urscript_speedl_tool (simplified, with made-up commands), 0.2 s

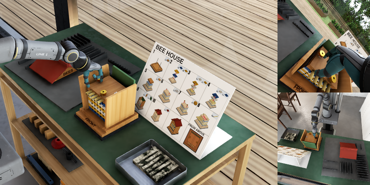R -169 956 1325, 0 100 0, 77 0 64, 31, tips 12 11 105, 11 73 105, 6 37 62. Base. Camera 1131, 0 60 80, 100 -1 0

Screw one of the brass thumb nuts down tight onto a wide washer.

speedl(in_tool([0.060, -0.015, -0.001, 0.00, 0.00, 0.00]), a=5)
rq_move(168)
set_thumb([0.000, 0.000, 0.000])
set_index([0.002, -0.008, 0.002])
set_middle([0.000, 0.000, 0.000])
set_base([0.000, 0.000, 0.00])
